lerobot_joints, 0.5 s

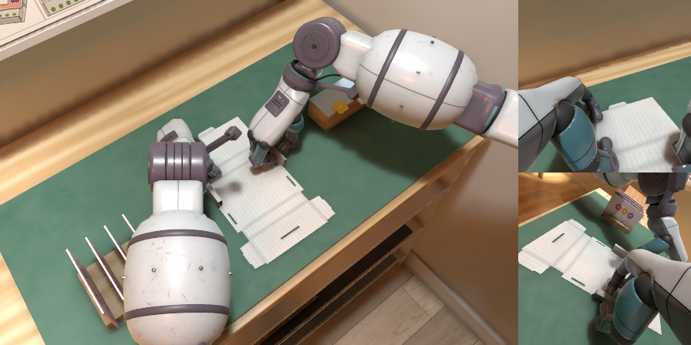R joints 51 28 -38 77 74 -79 -65, 708 -147 813, 0 -3 -100, 4 100 -3, 0, tips 25 46 132, 27 72 134, 9 54 85. L joints 46 13 -38 80 20 -57 44, 803 -26 809, 3 -34 -94, -100 -2 -3, 20, tips 26 -30 131, 25 -87 134, 9 -54 91. Torso joints 537. Base. Camera 301 190 1579, 44 -31 -84, -61 -79 -2
{"right_j1.pos": 51.4, "right_j2.pos": 28.4, "right_j3.pos": -37.8, "right_j4.pos": 77.0, "right_j5.pos": 74.0, "right_j6.pos": -79.1, "right_j7.pos": -64.6, "right_grip.pos": 0, "right_thumb_x.pos": 24.6, "right_thumb_y.pos": 45.7, "right_thumb_z.pos": 132.2, "right_index_x.pos": 27.2, "right_index_y.pos": 71.8, "right_index_z.pos": 133.5, "right_middle_x.pos": 9.0, "right_middle_y.pos": 54.2, "right_middle_z.pos": 85.5, "left_j1.pos": 46.3, "left_j2.pos": 13.2, "left_j3.pos": -38.0, "left_j4.pos": 80.1, "left_j5.pos": 19.9, "left_j6.pos": -57.2, "left_j7.pos": 43.6, "left_grip.pos": 17, "left_thumb_x.pos": 25.7, "left_thumb_y.pos": -29.7, "left_thumb_z.pos": 131.2, "left_index_x.pos": 25.2, "left_index_y.pos": -86.8, "left_index_z.pos": 134.4, "left_middle_x.pos": 8.5, "left_middle_y.pos": -54.1, "left_middle_z.pos": 91.1, "t1.pos": 537.0, "forward.pos": 0.0, "left.pos": 0.0, "turn_left.pos": 0.0}

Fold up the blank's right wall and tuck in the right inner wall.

{"right_j1.pos": 51.2, "right_j2.pos": 28.1, "right_j3.pos": -37.2, "right_j4.pos": 76.4, "right_j5.pos": 75.1, "right_j6.pos": -78.8, "right_j7.pos": -65.5, "right_grip.pos": 0, "right_thumb_x.pos": 24.5, "right_thumb_y.pos": 45.5, "right_thumb_z.pos": 132.2, "right_index_x.pos": 27.2, "right_index_y.pos": 71.9, "right_index_z.pos": 134.5, "right_middle_x.pos": 9.0, "right_middle_y.pos": 54.3, "right_middle_z.pos": 85.2, "left_j1.pos": 46.0, "left_j2.pos": 13.0, "left_j3.pos": -38.1, "left_j4.pos": 79.4, "left_j5.pos": 19.5, "left_j6.pos": -56.2, "left_j7.pos": 43.5, "left_grip.pos": 19, "left_thumb_x.pos": 23.8, "left_thumb_y.pos": -28.4, "left_thumb_z.pos": 133.1, "left_index_x.pos": 24.7, "left_index_y.pos": -87.3, "left_index_z.pos": 135.0, "left_middle_x.pos": 8.6, "left_middle_y.pos": -54.1, "left_middle_z.pos": 91.2, "t1.pos": 536.3, "forward.pos": 0.0, "left.pos": 0.0, "turn_left.pos": 0.0}
